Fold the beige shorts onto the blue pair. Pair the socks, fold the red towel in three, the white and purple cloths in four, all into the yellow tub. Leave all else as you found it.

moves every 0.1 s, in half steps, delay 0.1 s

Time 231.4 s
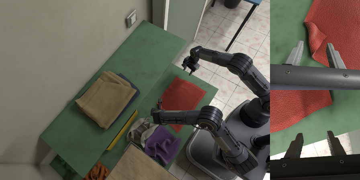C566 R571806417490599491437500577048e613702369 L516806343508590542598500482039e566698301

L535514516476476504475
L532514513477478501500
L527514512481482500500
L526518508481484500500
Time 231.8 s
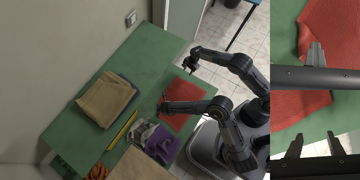C566 R571806417490599491437500577048e613702369 L523808347500597526600500500000e579699313

L523520505483486499500
L521526506485488499500e530534541
L520532504485488499500
L518532503487490498500
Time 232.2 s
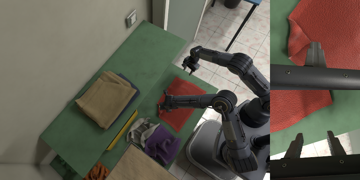C566 R571806417489599491437500577048e613702369 L528813349499599513599500510000e587705321

L513526500491494499500
L501520497494496500500
L492514496496498499500
L484506495497500499500
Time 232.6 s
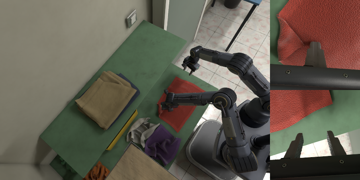C566 R571806417489599491437500577048e613702369 L530819349499600505599500516000e589711327

L479504494
L477502495
L477500495
L477498495
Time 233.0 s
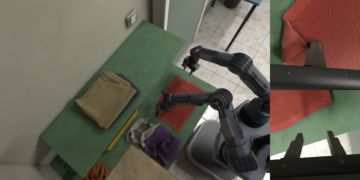C566 R571806417489599491437500577048e613702369 L526821348500600504599500516000e586714327

L475498495
L475498495
L475498494
L475498494
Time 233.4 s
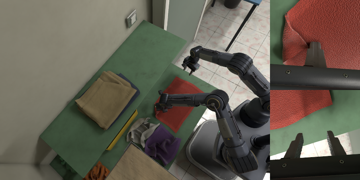C566 R571806417489599491437500577048e613702369 L521820348500600504599500516000e582715326

L475498495e486518502
L475498495e486518502
L478500497e482514497
L477500495
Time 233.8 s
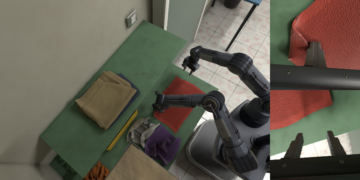C566 R571806417489599491437500577048e613702369 L515820347500600504599500516000e578718326

L477498495
L475496495
L475498494
L475498495
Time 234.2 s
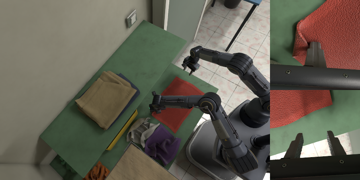C566 R571806417489599491437500577048e613702369 L510820346500600504599500516000e574720325

L475498495
L477498495
L477498495
L482498497
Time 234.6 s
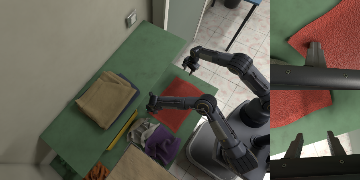C566 R571806417489599491437500577048e613702369 L504820345500600504599500516000e570722323

L487498498
hold
L499498498
hold
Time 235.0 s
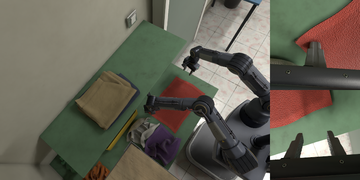C566 R571806417489599491437500577048e613702369 L501820345500600504599500516000e568724322

hold
R513498494499508503500 L504490501503498501510
R524496490499516503493e505488490 L509480501504496501516
R537494486499524503500 L514468504507492502500
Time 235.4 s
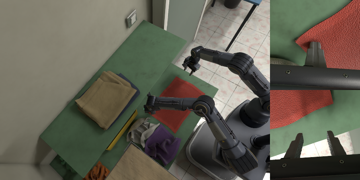C566 R573806417488599491440500580048e614701369 L501819345499600505599500517000e568723322

R544496479499532503492 L516464505507490502523
R543496477499534504500 L518466505507488502500
R541496476499534503500 L519468506509488501506e523474499
R537496473499534503500 L521470508509486503500
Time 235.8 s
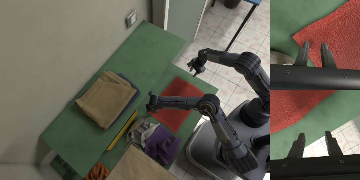C566 R581805413484598493460499592040e618695365 L505812346497599510597500525029e572716321

R536496474499534503500 L523472507509486503506
R534496474499536503500 L526474508509486503500
R531496471499536503500 L527476510509488501504
R529498472501534502500e507486470 L527480510509486503500
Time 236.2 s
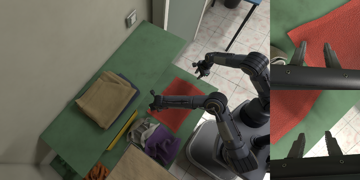C566 R589805407481598497485500599040e622690361 L510806349494598517594500535039e578709320

R525498473501532502500e503488470 L528484510508486504500
R518498477501526502500 L524486509505490503500
R513498481500520500500 L517490507505492503500
L509496501
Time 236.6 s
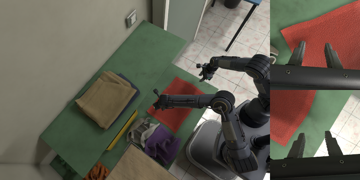C566 R593804402479598502507500600040e624686355 L515803351490597521590500543039e584704320

hold
R499500498500500500500
R501500497
hold
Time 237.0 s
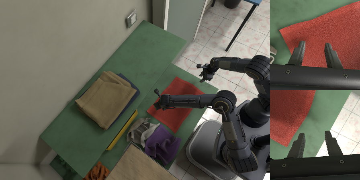C566 R593805401480598502510500599040e624686354 L516803351489597522590500544039e585703320

L504500501499498498500
L510506505497498497500
L518512511494496496500e497506503
L526516517494494496500e493502498
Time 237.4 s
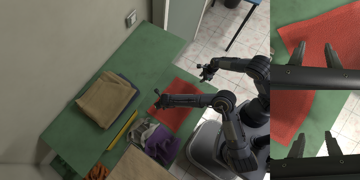C566 R594805401480598502510500599040e624686354 L517804352491598520589500545039e586704321

L533518523492492494500e493502498
L542520531490492495500e494504500
L543518536491490497500e492506501
L544516545491488499500e492506501
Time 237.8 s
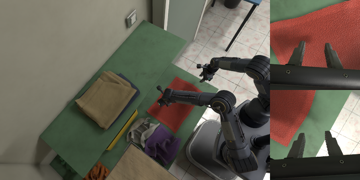C566 R594805401480598502510500599040e624686354 L524808358493599513587499550039e585704320

L541510550492486502500e490506501
L541504556495486504500e489506499
L539498563500484506500e489506499
L537492568505484509500e489506499
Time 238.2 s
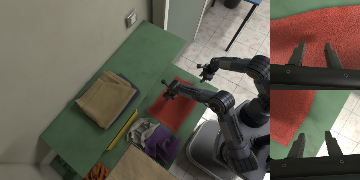C566 R594805401480598502510500599040e624686354 L532811368491599507582503557039e583705320

L533484569509484510500e491506499
L531480568514484510500e491506499
L526476561515484508500e491504499
L522476554515486506500e492504501
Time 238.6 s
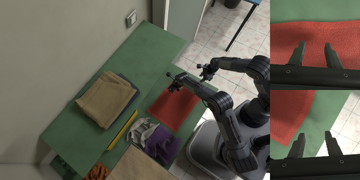C566 R594805401480598502510500599040e624686354 L540807385482598513573504568039e581706320

L517478547513488506500e494504500
L514482536512492505500e494504500
L509484522509494501500e496502499
L505490509e498502501
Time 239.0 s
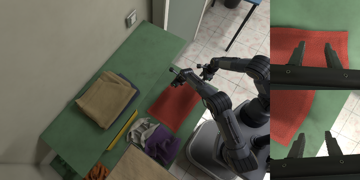C566 R594805401480598502510500599040e624686354 L543803394478595520567500574039e580707320

Le498502501
L502500499501500502500
hold
hold
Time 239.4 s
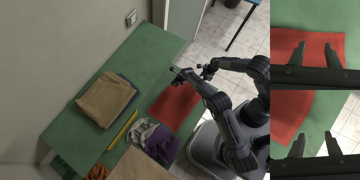C566 R594805401480598502510500599040e624686354 L544803395477595521567500574039e580707320

R499500485501508502500 L504502505
R497504472501518502500 L506506513500498500500
R496508455501528504500 L511510522500496500500
R495512447501534504500 L513514527500496500500
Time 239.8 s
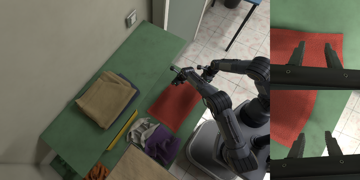C566 R593805397479598504519500598040e624686352 L544804398477595520566500575039e581708321

R496514442501536504500 L514516531500496500500
R495514447501536504500 L512516530500496500500
R497514451502534506500e490506455 L513516527500496500500
R498512456501528504500e490508457 L512516523502496499500
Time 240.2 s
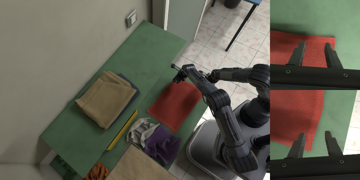C566 R592809386478597511544500590040e623685342 L547808404476595519564501577039e583715326

R498512463501524502500 L511514520
R498512469501520502500 L507514516500498500500
R498514475501514502500 L506514511500498500500
R499514485503508501500 L504514505
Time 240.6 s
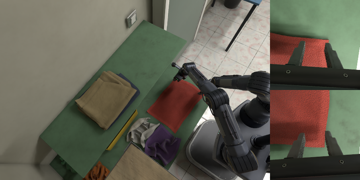C566 R591812379478596516559500581040e621687334 L549811409476595519562500579039e585721330

R501512491 L501512502
R501512497500502500500 L500514500
R502512499 L502514499
R501512497 L501512497
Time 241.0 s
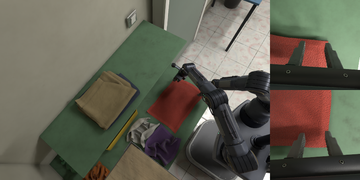C566 R591815377479596517562500579040e620688336 L549815410476595519562500579039e585724331

R501512497 L501512497
R501514497 L501512497
R499514498e494506525 L499512498
R500512500e490508516 L499512498
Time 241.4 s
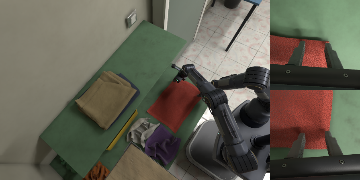C566 R591817377479596517562500579040e619688342 L549817410476595519562500579039e585725332

R502512499e485512507 L501512497
R502512499e485512501 L501510497
R501510497 L501508497
R501508497 L501506497
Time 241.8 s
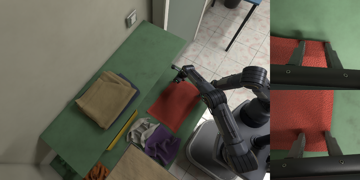C566 R591820377479596517562500579040e617690343 L549820410476595519562500579039e585727333

hold
hold
hold
R499506498500498500490 L501504497500500500491
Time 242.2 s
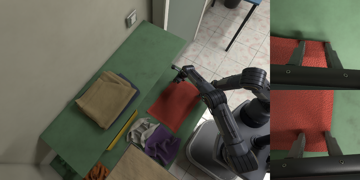C566 R591821377478596517562500579040e616691342 L549820410476595519562500579039e585727333

R499506498500500500490
R501506497500500500490
hold
R500506500499500498503
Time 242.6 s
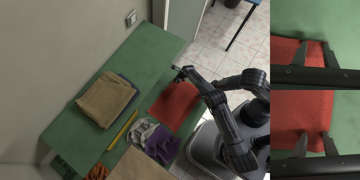C566 R591821377478596518561500579031e616691341 L549820410476595519562500579031e585727333

L501504497500500500503
R502506499500500500495 L502504499500500500495
hold
L501504497
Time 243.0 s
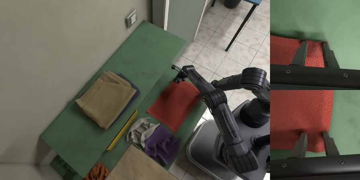C566 R591821377478596518561500579033e616691342 L549820410475595519562500579030e585727333

hold
hold
hold
R499506498499500498492 L501504497500500500492
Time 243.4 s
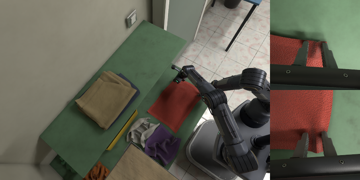C566 R591821377478596518561500579026e616691342 L549820410475595519562500579026e585727333

hold
hold
hold
R500506500500500500493 L501504497499500498494
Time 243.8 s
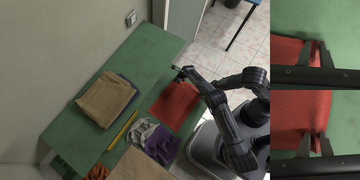C566 R591821377478596517561500579019e617691343 L549820410475595520562500579018e585727333

hold
hold
hold
R500506500500500500495 L501504497498498501495
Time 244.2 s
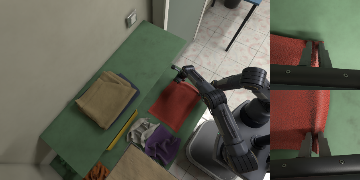C566 R591821377478596517562500579012e616691343 L549820410476595520562500579012e585727333

hold
L501504497500500500500
hold
hold
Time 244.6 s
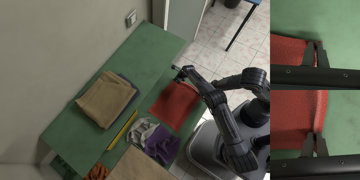C566 R591821377478596518562500579007e616691342 L549820410475595519561500579006e585727333

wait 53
R500492494e506494500 L501492496
R501476491500498500500e519482494 L499476492499498498500
R502458487500496500500e526478456 L498454486499496498500
R503442484500496500500 L498440480497496499500
